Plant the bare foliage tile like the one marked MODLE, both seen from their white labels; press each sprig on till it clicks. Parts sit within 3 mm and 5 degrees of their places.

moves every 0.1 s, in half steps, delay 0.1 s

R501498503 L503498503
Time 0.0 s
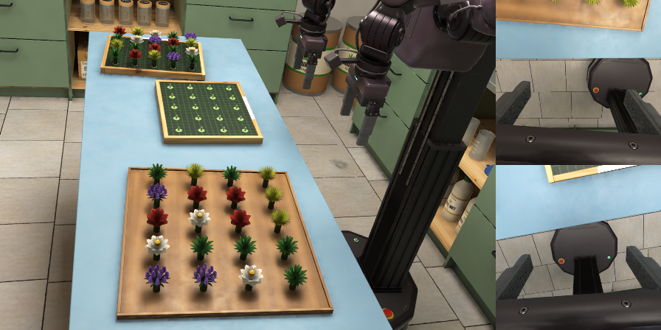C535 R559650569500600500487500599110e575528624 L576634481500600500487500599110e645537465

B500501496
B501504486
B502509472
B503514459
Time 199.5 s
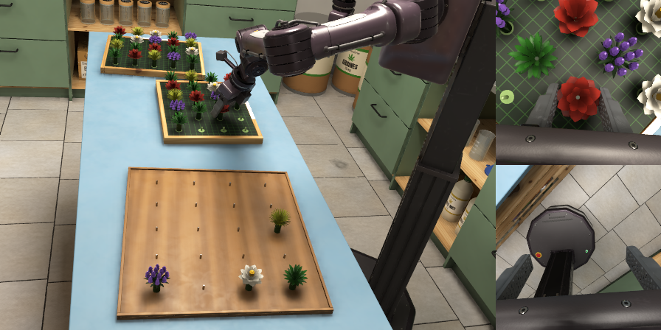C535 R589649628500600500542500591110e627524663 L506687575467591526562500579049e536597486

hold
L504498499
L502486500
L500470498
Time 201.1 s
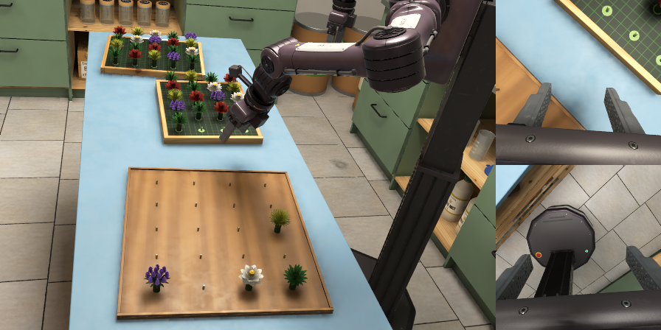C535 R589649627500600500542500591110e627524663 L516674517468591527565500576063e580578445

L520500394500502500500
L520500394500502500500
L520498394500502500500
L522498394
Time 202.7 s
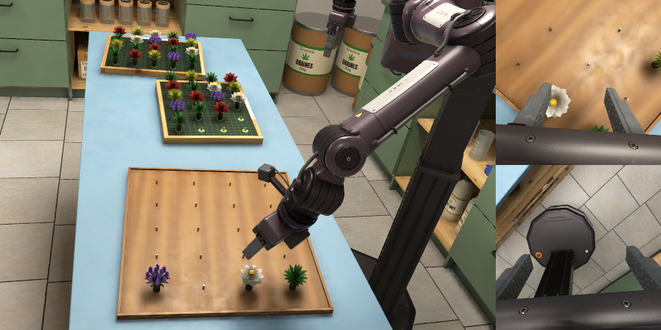C535 R589649627500600500542500591110e627525663 L532676422470591530570500571063e603567442

L512510445498502500500
L509506467498502500500
L506502485
L505500497500500500500
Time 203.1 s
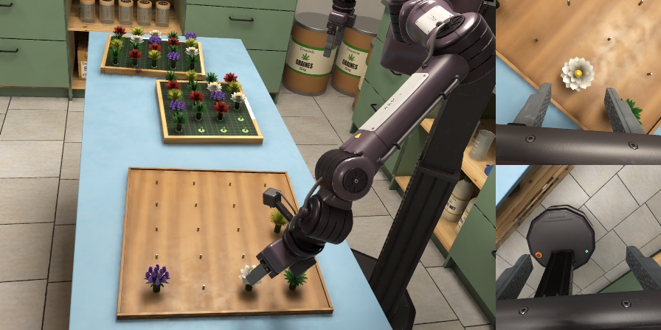C535 R589649627500600500542500591110e627525663 L533678413470591530571500570063e598569442

hold
hold
L492510511
L485524520
L480538523
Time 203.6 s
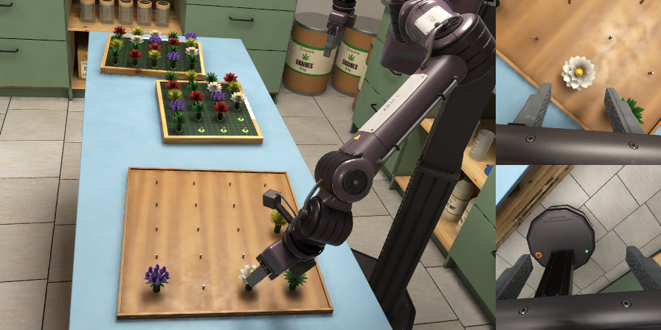C535 R589649627500600500542500591110e627525663 L532680414470591530571500570063e597571442

L480544523
L486536516
L495522507
L502508502
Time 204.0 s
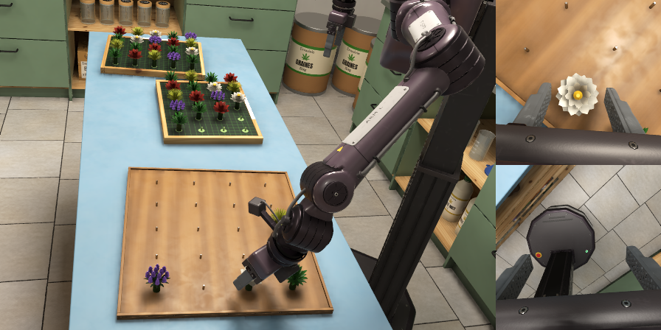C535 R589649627500600500542500591110e627525663 L528689418471591530571500570063e593576442

hold
hold
L502498502500500500470
hold
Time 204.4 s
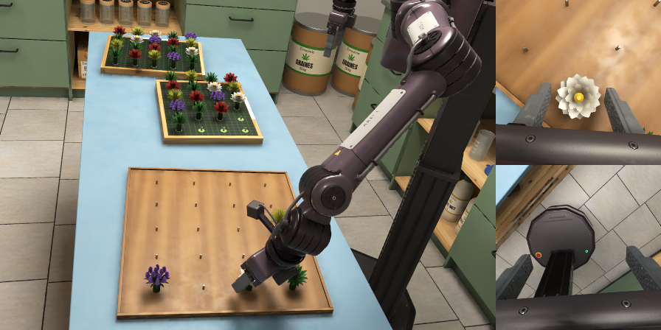C535 R589649627500600500542500591110e627525663 L528690418470591530571500570063e593576442

hold
hold
hold
hold
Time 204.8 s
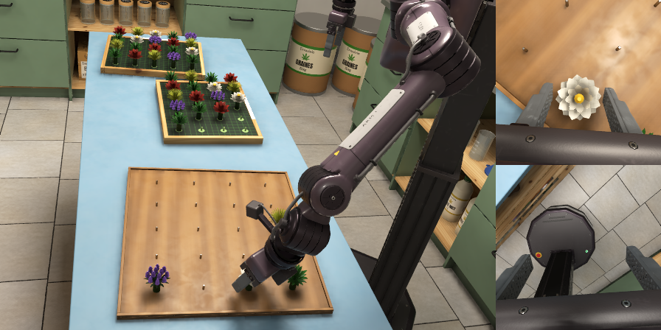C535 R589649627500600500542500591110e627525663 L528690418471591530571500570047e592576442

hold
hold
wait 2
L504482503
L504462503
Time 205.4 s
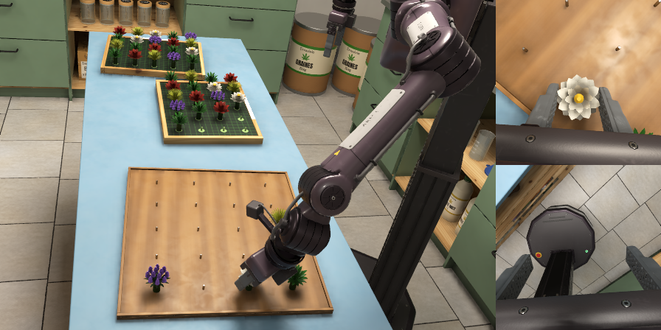C535 R589649627500600500542500591110e627525663 L528689419470591530571500570046e593575442

L503438505
L500420514e534464501
L494426544
L485444575500498500500
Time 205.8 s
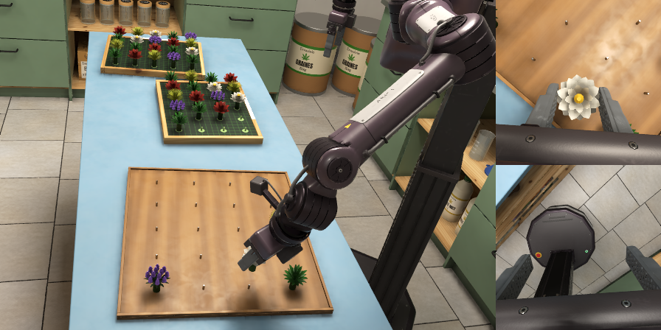C535 R589649627500600500542500591110e627525663 L527674423470591530571500571046e601567442

L478470592
L475490599502498500500
L475498603
L477500602500498500500
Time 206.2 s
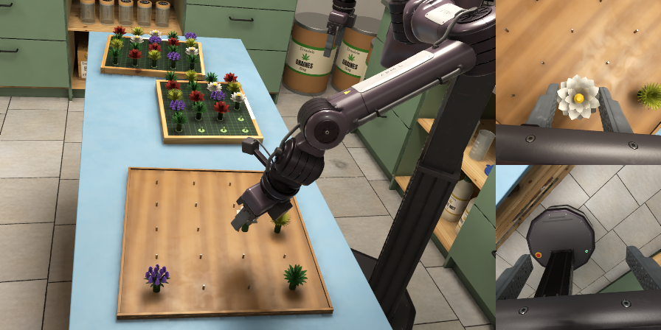C535 R589649628500600500542500591110e627525663 L521670445470591529570500572046e605566443

L479498602500498502500
L479498604
L477498604502498500500
L477498604e468524497
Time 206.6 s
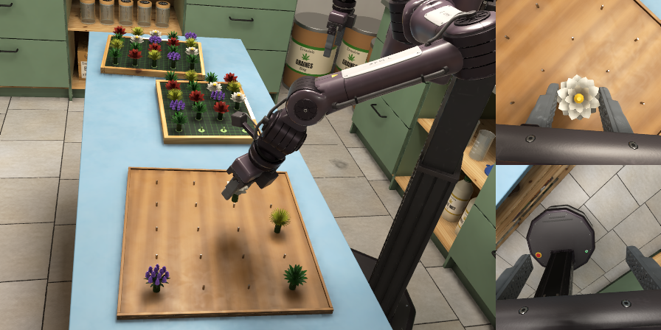C535 R589649628500600500542500591110e627525663 L516670467469591529568500573046e602568442

L477498604500498500500
L477498604
L479498602500498500500
L479500602500496500500
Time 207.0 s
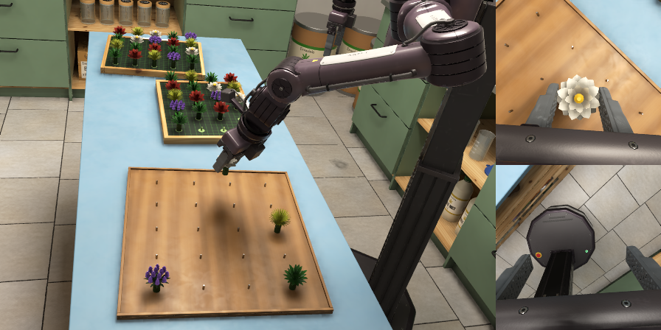C535 R589649627500600500542500591110e627525663 L510670490469591528567500574046e592573442

L479498604
L479498602500498502500
L477498602
L477498604500498500500
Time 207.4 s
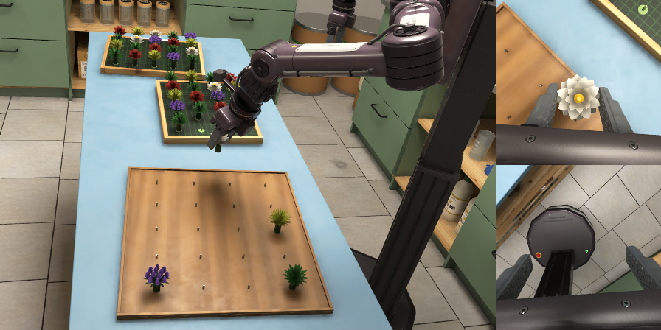C535 R589649628500600500542500591110e627525663 L504671513468591528566500575046e576579446

L477498604
L477498602500498500500
L479498602500496500500
L479498600e420524561
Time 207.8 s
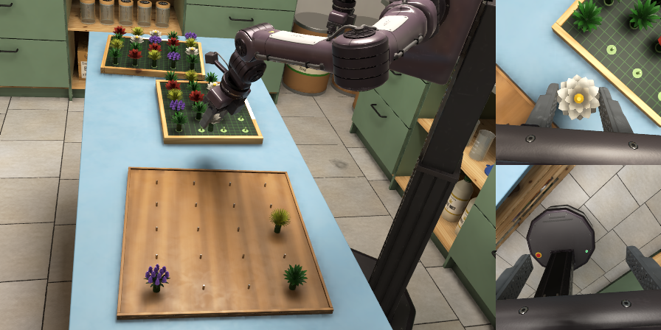C535 R589649628500600500542500591110e627524663 L499671536468591527564500577046e558586456

L481498588500498502500e430512564
L485498573500498502500e445510557
L492498553500498500500e464516541
L495498534500498500500e475510531
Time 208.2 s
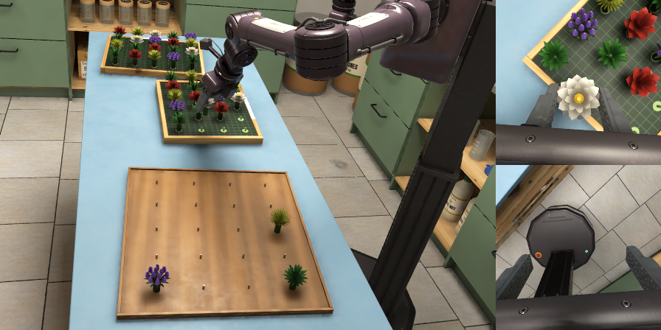C535 R589649628500600500542500591110e627524663 L495671553467591526563500578046e546589468

L500498516
hold
hold
hold
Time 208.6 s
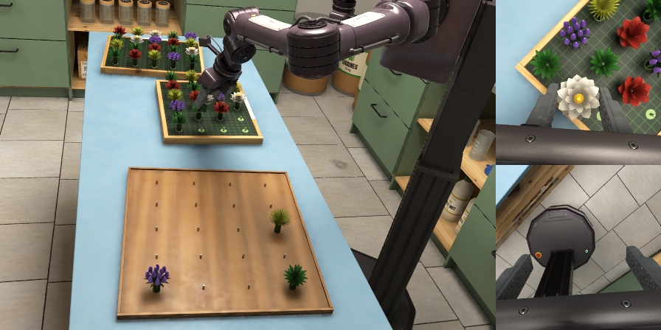C535 R589649627500600500542500591110e627524663 L494671555467591526562500578046e545589470

hold
L500526502
L500552502
L500556502
L500546500
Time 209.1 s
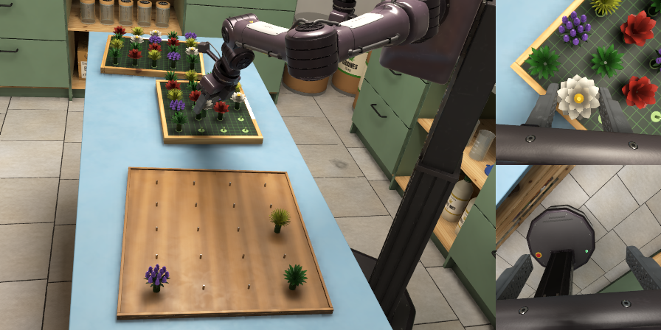C535 R589649628500600500542500591110e627524663 L494678555467591526562500578046e544592472

L504536501
L504528501
L502524500
L504526501
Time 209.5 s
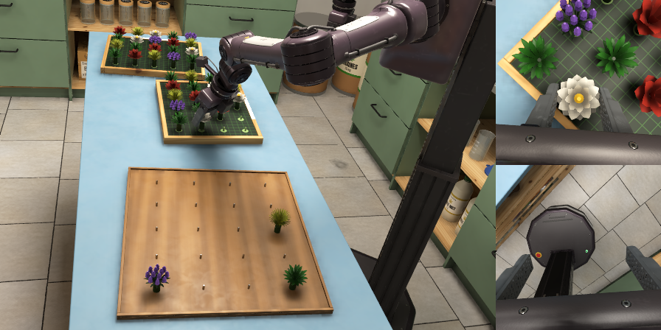C535 R589649627500600500542500591110e627524663 L494687555467591526562500578046e544595473

L504532501
L502540500
L504540501
L504536501
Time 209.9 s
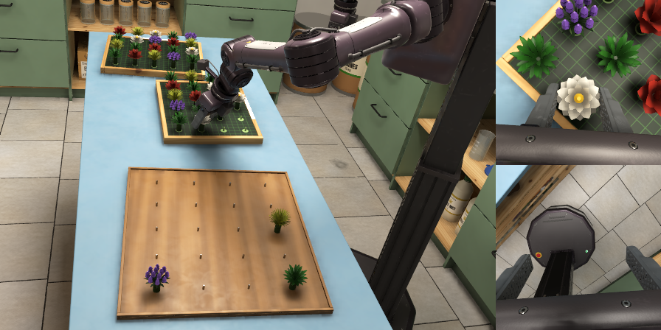C535 R590649627500600500542500591110e626524663 L493687555465589527562501578046e544596473

L504514499
L504494499
L504488501
hold
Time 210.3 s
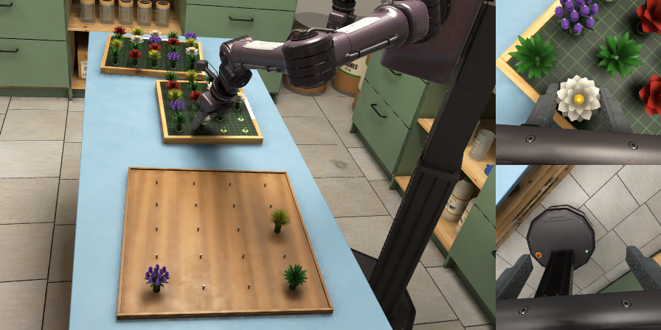C535 R588650628501600500542500591110e627525663 L493688555467591526562500578046e544595473

hold
hold
L504488503500500500513
hold
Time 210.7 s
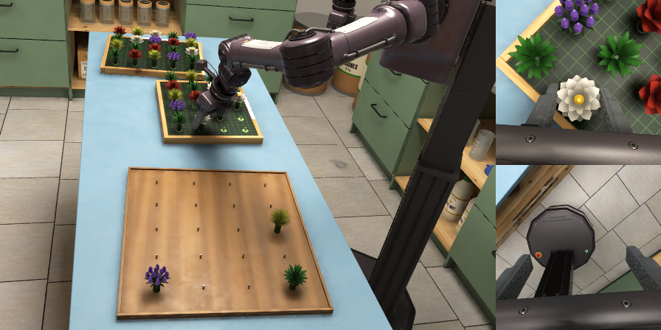C535 R589649628500600500542500591110e627524663 L494687555467591526562500578046e544595473

hold
hold
hold
L507498497500500500500
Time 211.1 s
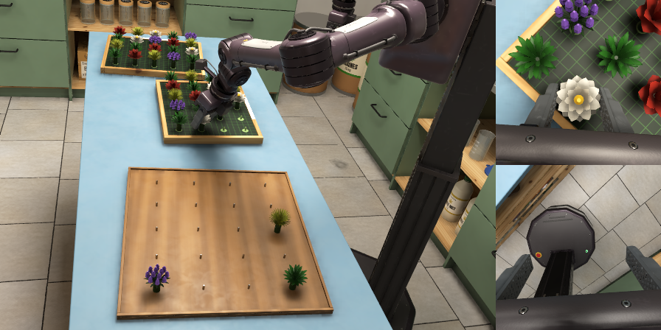C535 R589649627500600500542500591110e627524663 L493686556467591526562500578059e544595473

L504500499
L502488498
L502470498e498486498
L510450485e507472483
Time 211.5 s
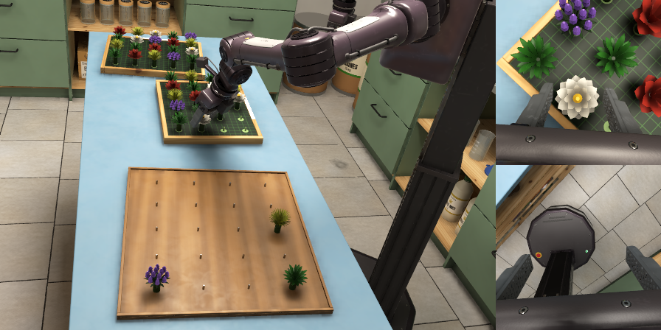C535 R589649628500600500542500591110e627524663 L494684555467591526562500578059e544593472

L519440466e521472467
L531456438
L541482411500502500504
L547496400
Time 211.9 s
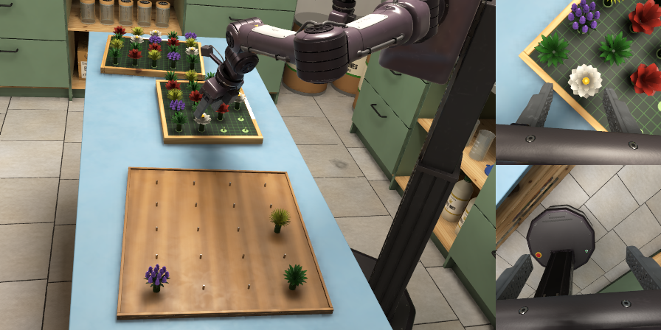C535 R589649628500600500542500591110e627524663 L498674545467591526562500578059e554587460

L547500400500502500500
L547500402500502500500
L547498402500502500500
L547498402500504500500
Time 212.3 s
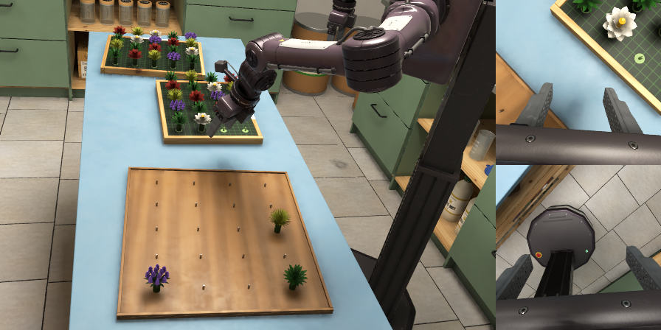C535 R589649627500600500542500591110e627525663 L508674522467591527564500577063e575579447

L547500402
L547500400500502500500
L547498400500502500500e587468488
L547500402500502498500
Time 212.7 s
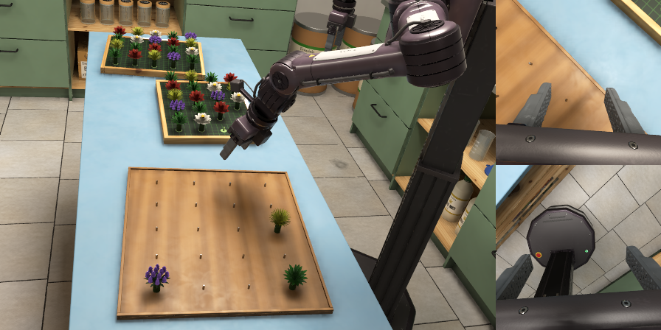C535 R589649627500600500542500591110e627524663 L519674499468591527565501576063e595570442

L544500403500502500500
L547500400500502500500
L547498402500502500500
L547498402500502500500
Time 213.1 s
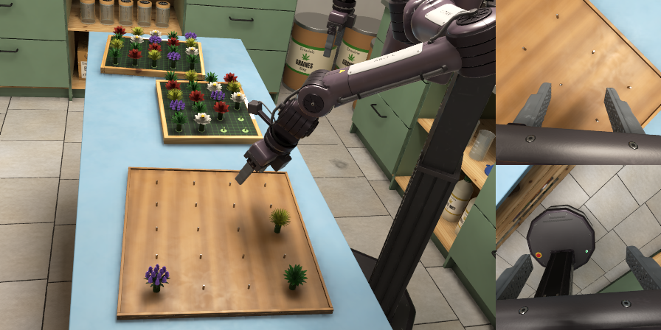C535 R589649627500600500542500591110e627524663 L528674477468591528567500574063e609563444

L547498400500502500500e537482509
L547498400500502500500e531486509
L547500402500502500500e519488507
L547500402500502500500e509490505
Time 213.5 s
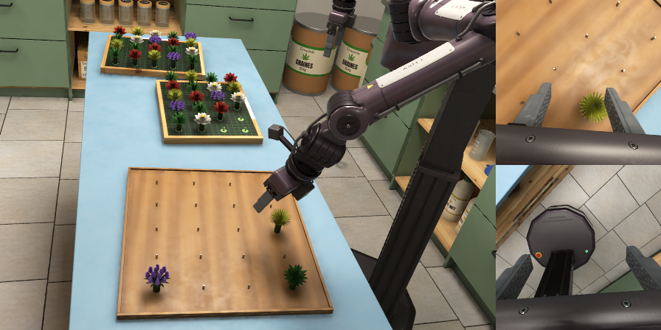C535 R589649627500600500542500591110e627524663 L538674454469590529568500573063e617559446

L547500402498502500500e504494503
L547504402498502500500
L544508403500502500500
L541514415500502500500
